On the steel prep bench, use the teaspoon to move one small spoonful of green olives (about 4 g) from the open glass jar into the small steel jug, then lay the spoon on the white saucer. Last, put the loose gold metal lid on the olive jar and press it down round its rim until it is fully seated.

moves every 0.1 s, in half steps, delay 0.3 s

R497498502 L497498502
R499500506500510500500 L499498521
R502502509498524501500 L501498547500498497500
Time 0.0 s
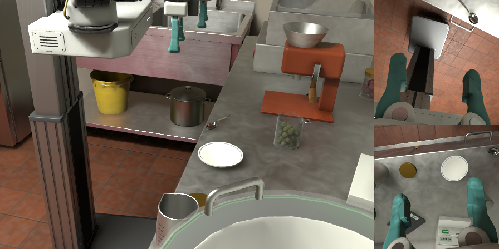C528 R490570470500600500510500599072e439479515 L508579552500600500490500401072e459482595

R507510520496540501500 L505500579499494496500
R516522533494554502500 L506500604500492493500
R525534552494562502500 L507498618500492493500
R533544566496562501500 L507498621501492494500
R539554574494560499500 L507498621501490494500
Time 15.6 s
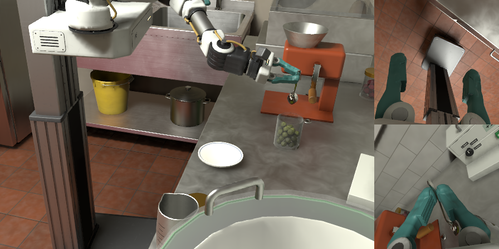C528 R567595490596518480473551418001e483556565 L513579624514599501507500400072e444479611

hold
R501518504500500500500
R504536509497500500500
R504544509496500501500
R502544506
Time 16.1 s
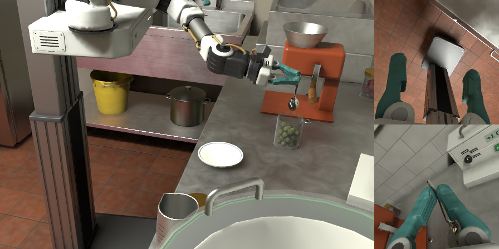C528 R568596490597516480475541412001e481562565 L513579624514599501507500400072e444479611

R500540503e502512493
R497538502e510500490
R497532502502500499500e508500491
R498530504e504506492
R499528506504500499500e501510494
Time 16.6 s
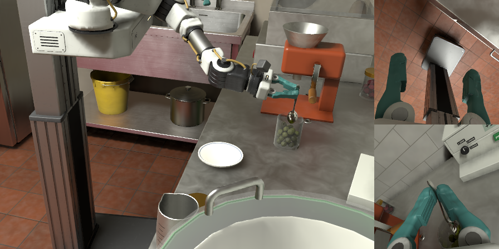C528 R569607492597515479475539411001e480568564 L513579624514599501507500400072e444479611

R499526506507500500500
R500522503509500498500
R497518500510500497500
R497512492516500495500
R493508485521500494500
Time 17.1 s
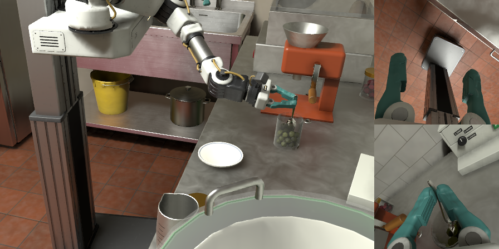C528 R569614493597515480475542413001e481569562 L513579624514599501507500400072e444479611

R494504482525500493500
R493506480525500493500
R493506480525500493500
R492506483525500493500
R492508483527500492500
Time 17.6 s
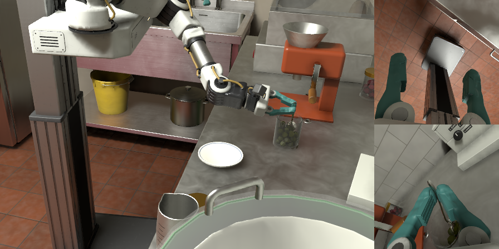C528 R569617490597513482477557421001e484570559 L513579623514599501507500400072e444479611

R492508483527500492500
R495510484525500493500
R495510486525498493500
R495508486522500493500
R494506489521500494500
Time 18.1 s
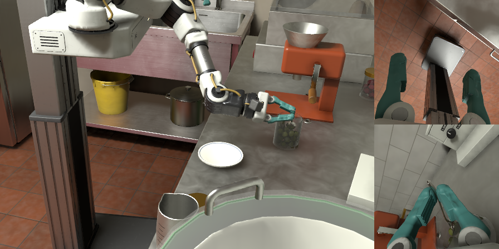C528 R567619486598511484481575437001e488569554 L513579623514599501507500400072e444479611

R496506491518500494500
R495506494516500495500
R495504494515500496500
R495504494515500496500
R497506492516500495500
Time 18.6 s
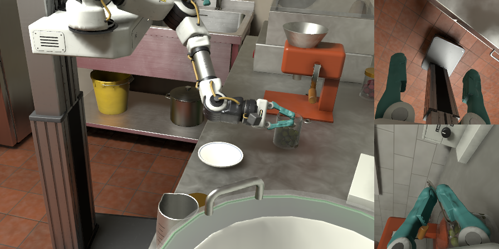C528 R567622483599508486486586451001e491570549 L513579623514599501507500400072e444479611

R497504492516500495500
R495500494515500496500
R494494492512500496500
R493490488508500497500
R491486482504500499500
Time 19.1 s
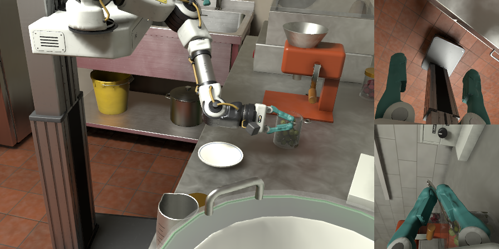C528 R566623482599507487489592463001e492570545 L513579623514599501507500400072e444479611

R489482479504500499500
R489478479504500499500
R491478482508500497500
R492478486512500496500
R496480491514500495500
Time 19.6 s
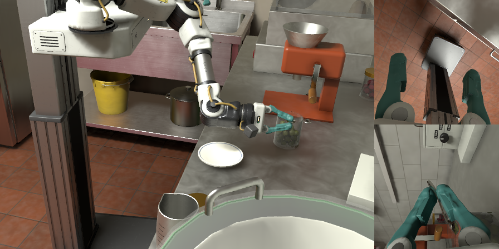C528 R564620478599506488491595469001e493569544 L513579623514599501507500400072e444479611

R496482495514500495500
R498490497510500497500
hold
hold
R497498500
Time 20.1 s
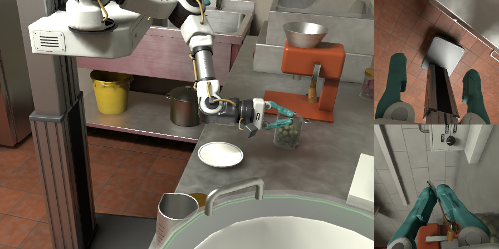C528 R563616475599504488494598479001e495567542 L513579623514599501507500400072e444479611

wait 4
R498498501
hold
hold
hold
R498490504490500503500
R499480508479500506500
R501472514470500508500
R505468519466500508500
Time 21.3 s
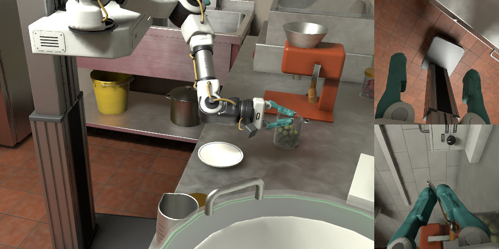C528 R563616475599504488494598480001e495566542 L513579623514599501507500400072e444479611

R507468522463500511500
R507468525462500509500
R506472528462500509500
R506472528462500509500
R509474531463500511500
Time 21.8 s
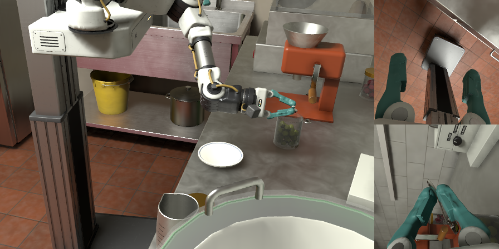C528 R564610479599508487487589456001e492564549 L513579623514599501507500400072e444479611

R509476531463500511500e471504538
R508478534463500511500
R510482535460500510500
R510484535462500509500
R508490534466500508500
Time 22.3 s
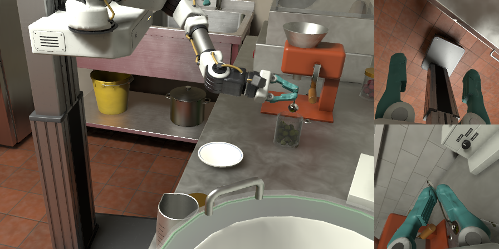C528 R567603487598513484480568430001e486563559 L513579623514599501507500400072e444479611

R505506526475500507500
R502526519484500505500
R501540512491500502500e496516498
R500546507e507506492
R498540501
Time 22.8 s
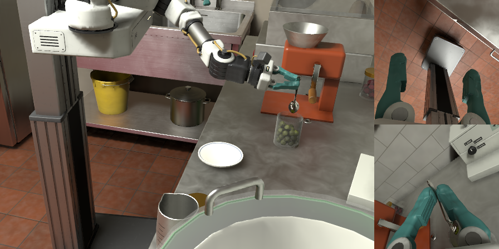C528 R569601495597515480475542413001e479565567 L513579624514599501507500400072e445479611

R497532500503500500500
R497524500507500500500e508502491
R496518498509500498500e514492489
R498514497510500497500e516488488
R498514497510500497500e516490488
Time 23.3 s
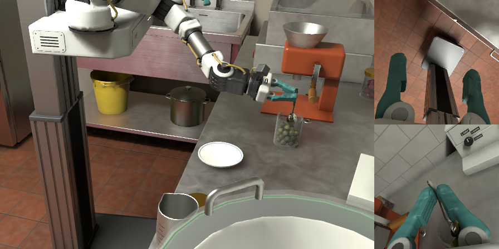C528 R570611497597515479475539411001e479569565 L513579624514599501507500400072e444479611

R497512492515500496500
R494510489518500497500
R493508485521500494500
R495510484524500495500
R494510482525500493500
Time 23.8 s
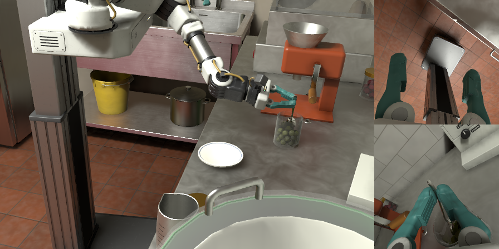C528 R570615496597515480476548415001e482567562 L513579624514599501507500400072e444479611

R494510482525500493500
R493510485525498493500
R493512485525498493500
R493512485524500492500
R493510485524500492500
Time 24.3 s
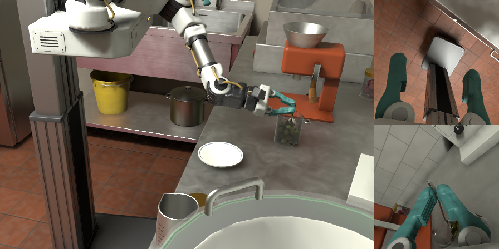C528 R569618493598513483479565427001e486567558 L513579624514599501507500400072e444479611

R495508486522500493500
R494508489521500494500
R496508491519500495500
R496506491519500495500
R496506491519500495500
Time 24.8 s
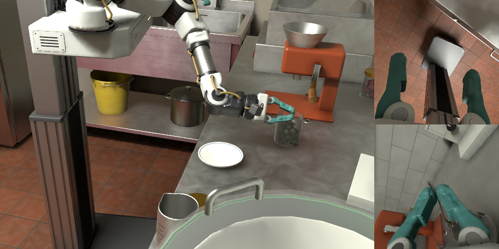C528 R568621489599510486484580443001e490567552 L513579623514599501507500400072e444479611

R496506491518500494500
R497504492516500495500
R497504492516500495500
R495502494516500495500
R495502494515500496500
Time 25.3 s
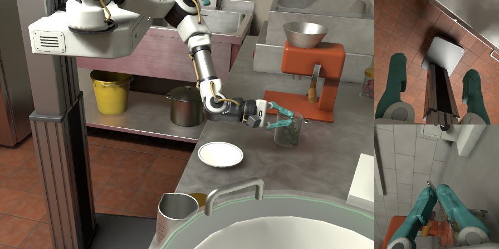C528 R567623487599508487488589457001e492568548 L513579623514599501507500400072e444479611

R496498491515500496500
R496494491512500496500
R491490485512500496500
R487488477510500497500
R487484473510500497500
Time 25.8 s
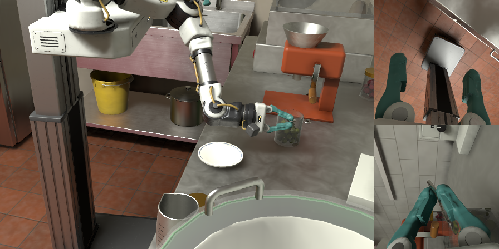C528 R567624485599506488491595470001e493568545 L513579623514599501507500400072e444479611

R487478473510500497500
R487470477508500497500
R491466485508500497500
R495476494
R499488498
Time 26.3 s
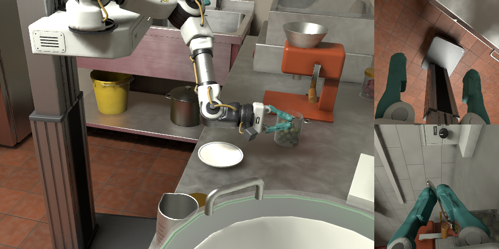C528 R564621480599504489494598479001e495567542 L513579623514599501507500400072e444479611

hold
hold
hold
R498490501490500503500
R498480504479500506500
R500472507472500509500
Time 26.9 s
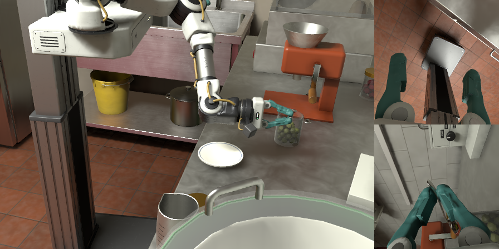C528 R563616478599503489495598482001e495564542 L513579623514599501507500400072e444479611

R501468512466500508500
R503466513463500511500
R503466518462500509500
R505468519460500510500
R503470520460500510500
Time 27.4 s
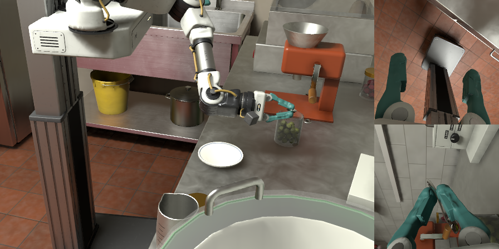C528 R564612479599507488489593465001e494563547 L513579623514599501507500400072e444479611

R504472522463500511500
R504474525463500511500
R505478526463500511500
R506480528460500510500
R508482530460500510500
